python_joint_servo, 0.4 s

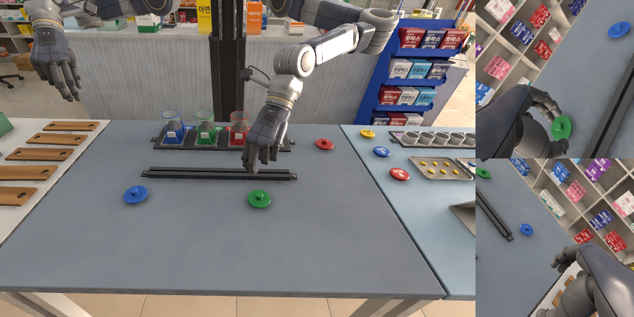R joints 96 80 -77 107 91 -69 -11, 415 -388 202, 0 0 -100, 94 33 0, 66, tips 15 6 124, 24 87 125, 6 87 125, -10 40 66, -22 39 60. L joints 37 79 -96 86 65 -49 26, 571 90 93, -1 0 -100, -86 51 0, 34, tips 15 -23 125, 24 -72 125, 6 -71 126, -10 -40 66, -22 -39 59. Torso joints 566. Base. Camera 982 36 445, -77 1 -64, 0 100 2
right.servo_j([1.684, 1.393, -1.342, 1.864, 1.587, -1.203, -0.199])
right.gripper.move(0.066)
right.move_thumb(0.015, 0.006, 0.124)
right.move_index(0.024, 0.087, 0.125)
right.move_middle(0.006, 0.087, 0.125)
right.move_ring(-0.010, 0.040, 0.066)
right.move_little(-0.022, 0.039, 0.060)
left.servo_j([0.646, 1.385, -1.675, 1.502, 1.126, -0.857, 0.454])
left.gripper.move(0.034)
left.move_thumb(0.015, -0.023, 0.125)
left.move_index(0.024, -0.072, 0.125)
left.move_middle(0.006, -0.071, 0.126)
left.move_ring(-0.010, -0.040, 0.066)
left.move_little(-0.022, -0.039, 0.059)
torso.move(0.566)
base.move(0.000, 0.000, 0.000)

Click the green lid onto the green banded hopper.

right.servo_j([1.687, 1.391, -1.344, 1.866, 1.586, -1.202, -0.200])
right.gripper.move(0.067)
right.move_middle(0.007, 0.087, 0.125)
right.move_little(-0.021, 0.039, 0.059)
left.servo_j([0.570, 1.318, -1.675, 1.275, 1.182, -0.768, 0.289])
left.move_thumb(0.015, -0.022, 0.125)
left.move_middle(0.006, -0.071, 0.125)
left.move_ring(-0.010, -0.041, 0.066)
left.move_little(-0.021, -0.039, 0.060)
torso.move(0.567)
